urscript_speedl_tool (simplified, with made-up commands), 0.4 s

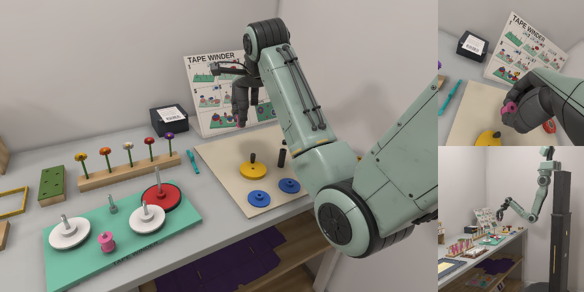R 64 320 641, 0 100 1, -6 -1 100, 12, tips 20 40 148, 30 71 150, 8 70 150, -13 51 68. Base. Camera 483, 0 54 84, 100 0 0

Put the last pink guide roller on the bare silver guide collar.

speedl(in_tool([0.224, -0.089, -0.001, -0.01, -0.01, -0.49]), a=5)
rq_move(255)
set_thumb([0.000, 0.000, 0.000])
set_index([0.000, 0.000, 0.000])
set_middle([0.000, 0.000, 0.000])
set_ring([0.000, 0.000, 0.000])
set_base([0.000, 0.000, 0.000])
